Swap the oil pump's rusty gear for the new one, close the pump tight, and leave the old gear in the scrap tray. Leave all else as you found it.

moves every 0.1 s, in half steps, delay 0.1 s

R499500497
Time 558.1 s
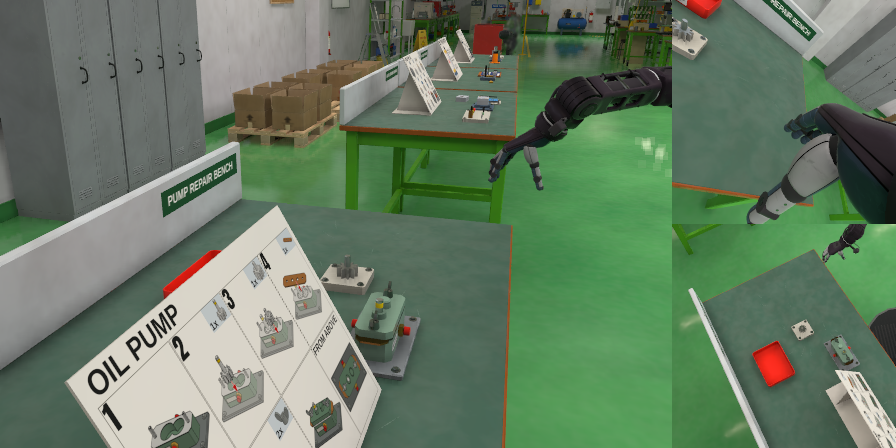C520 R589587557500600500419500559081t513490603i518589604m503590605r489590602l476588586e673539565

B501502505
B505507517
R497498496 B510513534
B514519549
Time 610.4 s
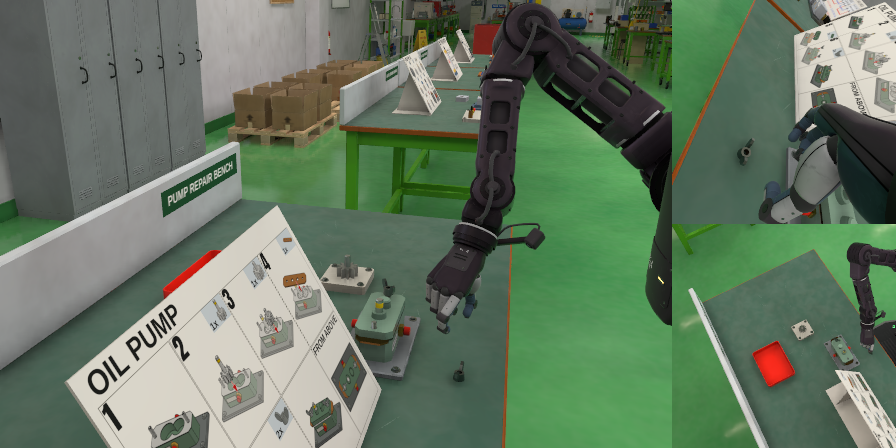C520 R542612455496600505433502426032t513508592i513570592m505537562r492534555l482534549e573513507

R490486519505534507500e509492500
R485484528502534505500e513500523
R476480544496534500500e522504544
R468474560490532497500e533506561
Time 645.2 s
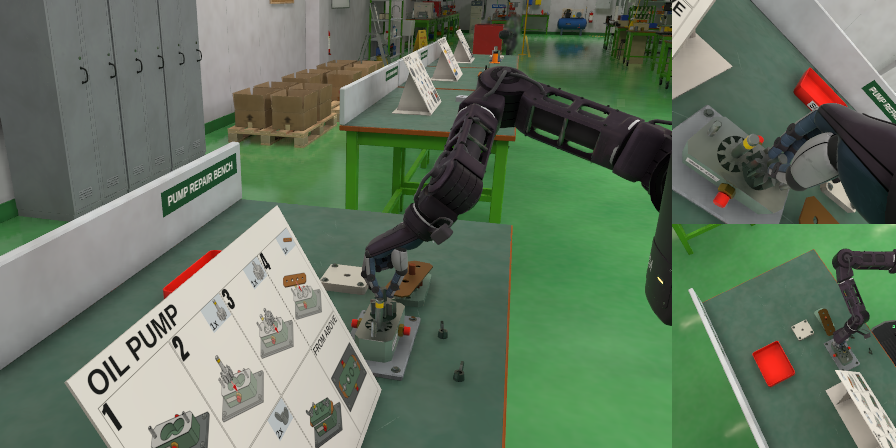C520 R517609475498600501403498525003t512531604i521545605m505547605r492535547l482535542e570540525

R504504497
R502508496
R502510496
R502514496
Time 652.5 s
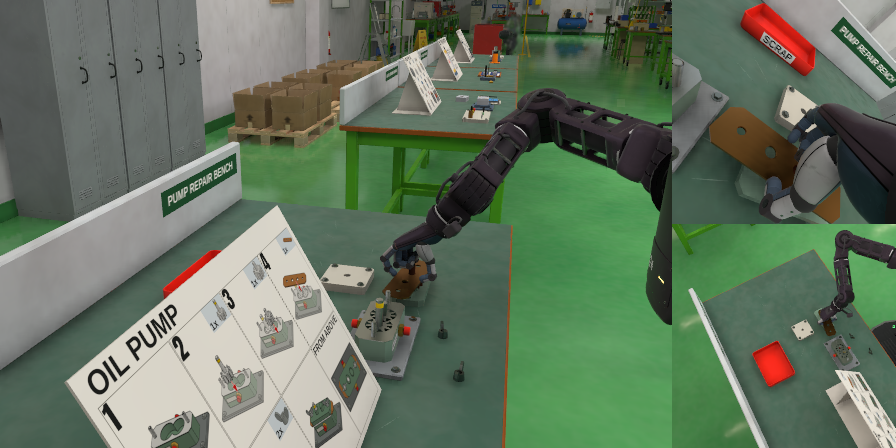C520 R531621511498600496410500543028t514512591i513568592m505536560r492534553l482533548e597552549

Rr500500498
Rm500500497r500500498l500500498
hold
Rm500500497r500500498l500500498
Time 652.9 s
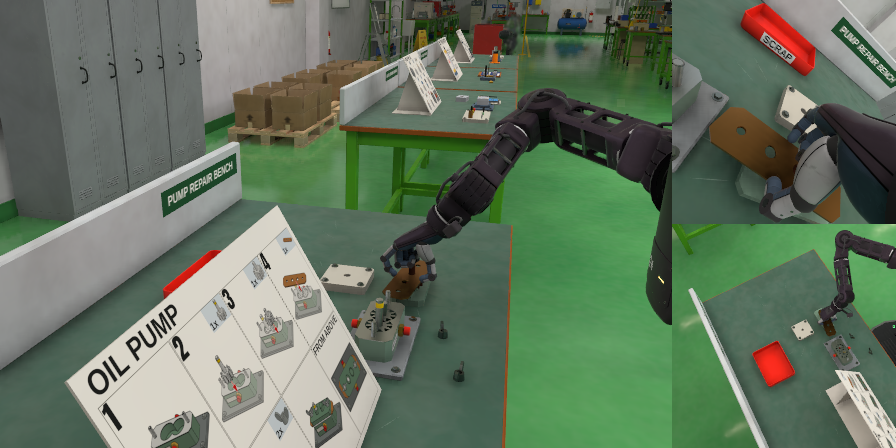C520 R531621511498600496410500543028t514512591i513568592m505536557r492534551l483533546e597552549

hold
hold
R501494498m500501498r500501498l500501498
R501484498
R499478497
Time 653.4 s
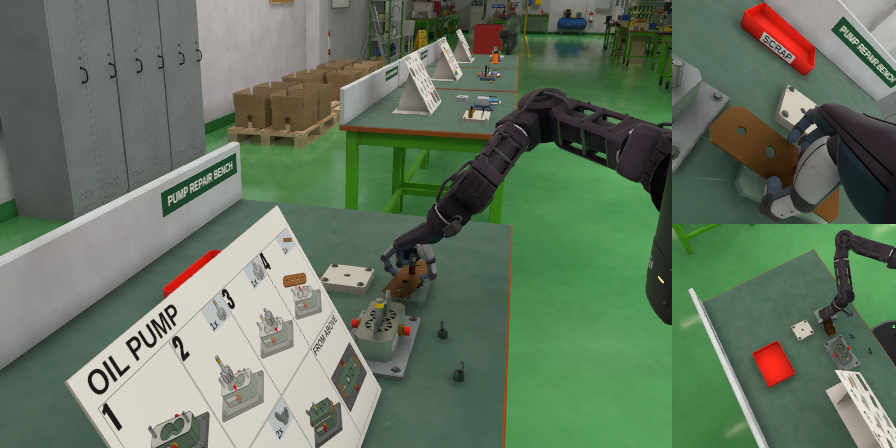C520 R531620511498600495410500543028t514512592i513568592m505537553r492534549l482534544e597552549

R501476498
R501474498r499501499l500501500
R500472496
R499464493
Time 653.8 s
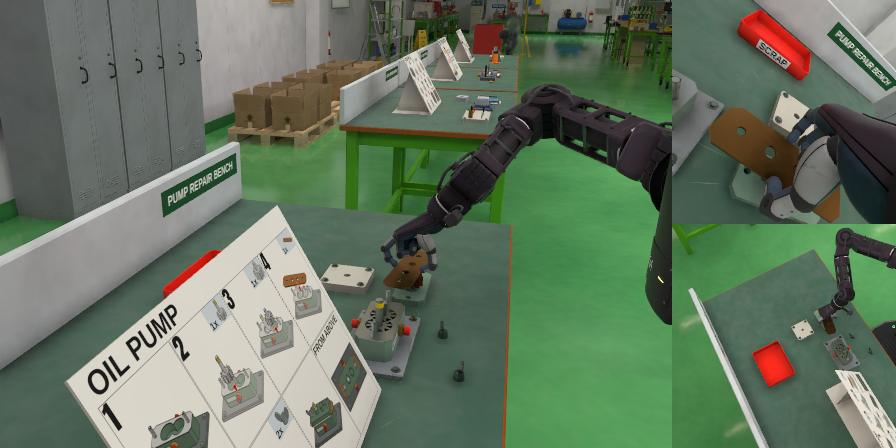C520 R531615511498600496410500543028t514512592i513568592m505537553r492535547l482535543e598550549

R496452486
R487448461500496500500e476464480
R477450433500492500500
R469468410500490500500
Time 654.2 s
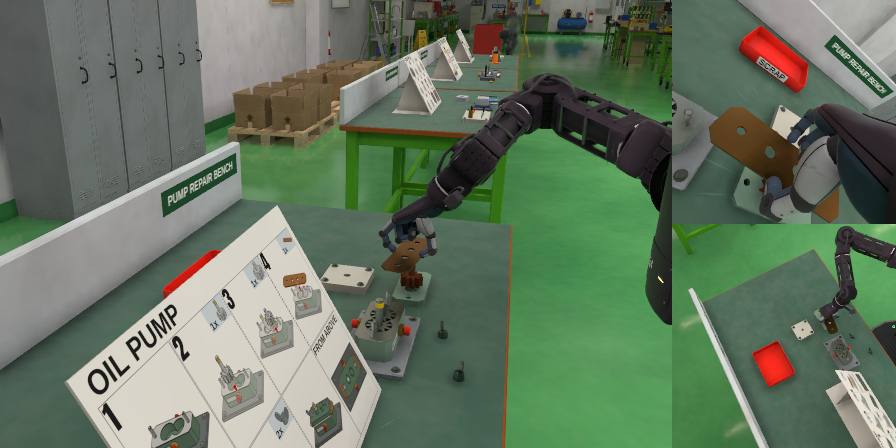C520 R529606505498600495409500541028t514512592i513568592m505537553r491536547l482535543e597545548

R465488401500488500500
R464496399500486500500e423486440
R464498399500486500500e428486436
R468498403500488500500e435492435
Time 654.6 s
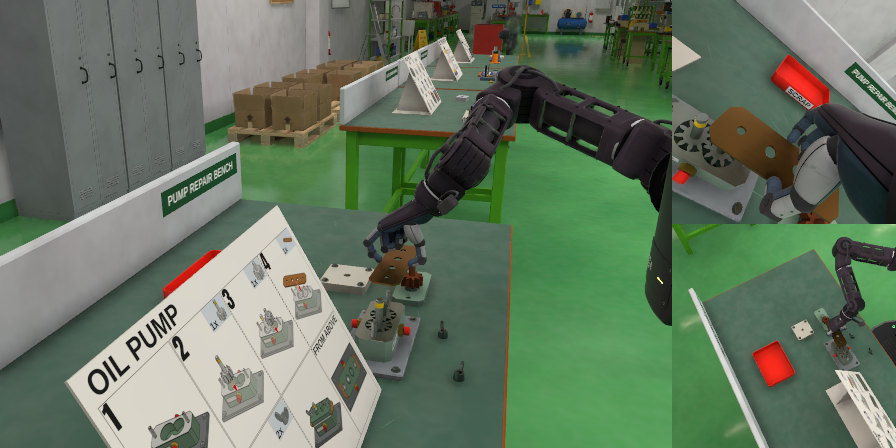C520 R521603484499600495405500532028t514512592i513568592m505537553r491536547l482535543e581540537

R473502415500488500500e447498442
R482514445
R493522476499496502500
R499516493
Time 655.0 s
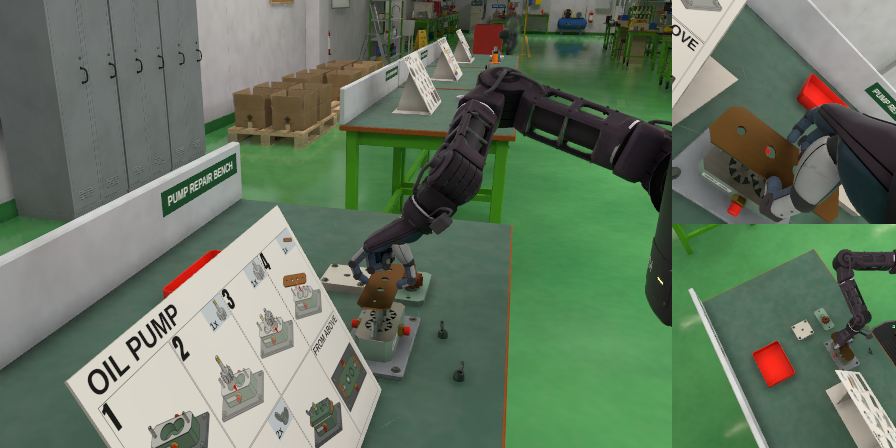C520 R516606469499600495403501526028t514512592i513568592m505537553r491536547l482535543e568540524

hold
hold
hold
R501500498499502502500
R503504499497502501500
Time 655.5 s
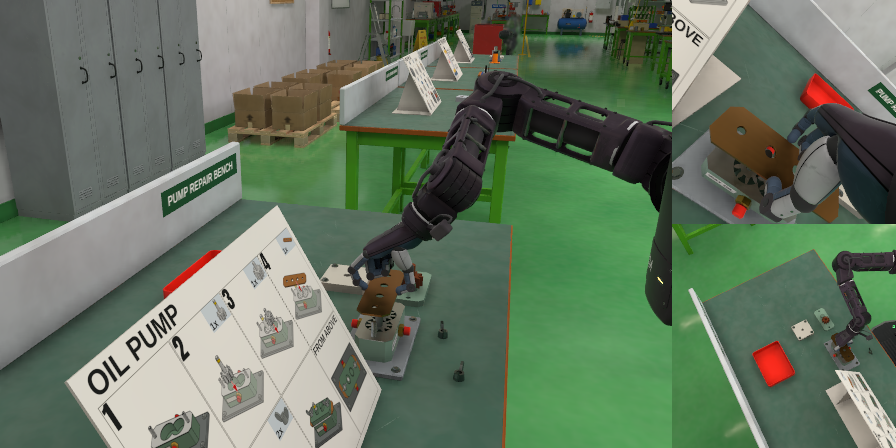C520 R516607469499600495403500525028t514512592i513568592m505537553r491536547l482535543e568541524

R503508499497502501500
R501512498
R501518498
R502520496
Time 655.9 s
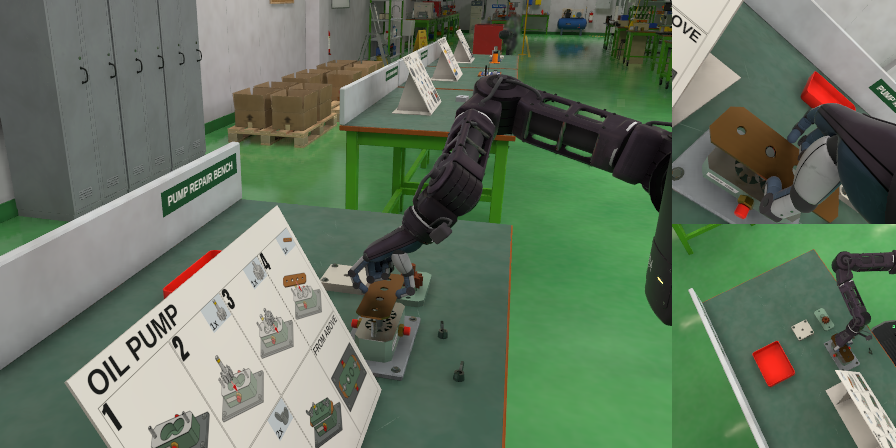C520 R516609470498600493404500527028t514512592i513568592m505537553r491536547l482535543e568543524

R502512496
hold
hold
R501500498502502501500
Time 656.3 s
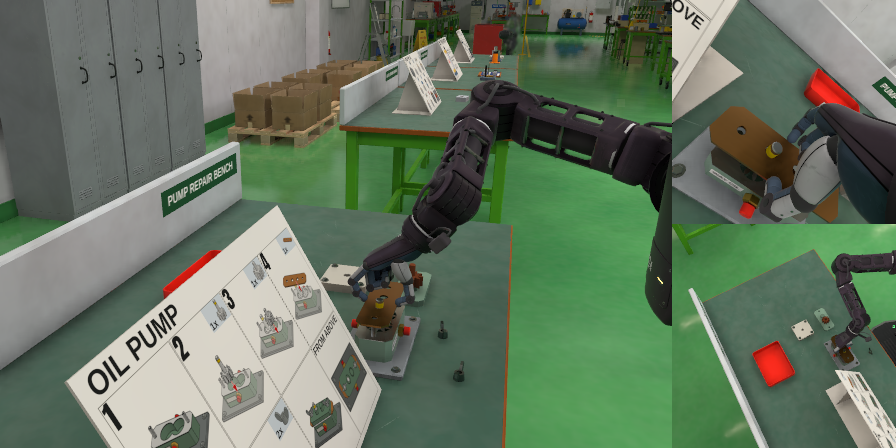C520 R516612469498600493404500527028t514512592i513568592m505537553r491536547l482535543e567545524

R501502498504502500500
R501504498
R501504498504500502500
R501506498
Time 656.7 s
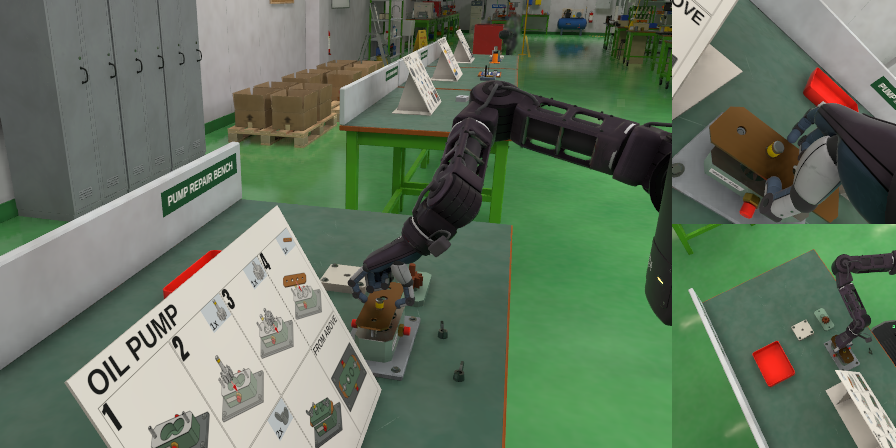C520 R516613469498600495404500528028t514512592i513568592m505537553r491536547l482535543e567545523

R502506496
hold
hold
hold
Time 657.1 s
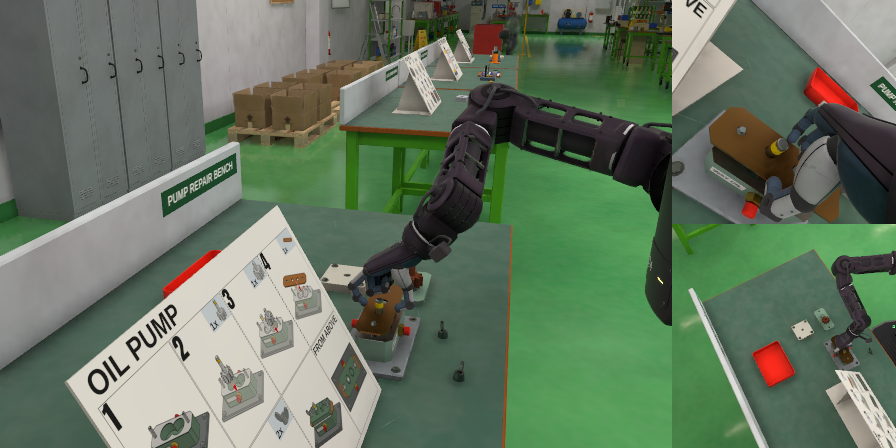C520 R516614469497600496404499528028t514512592i513568592m505537553r491536547l482535543e566546523

R501506498
R501514498
R502522496
R502524496t499509497i501489497
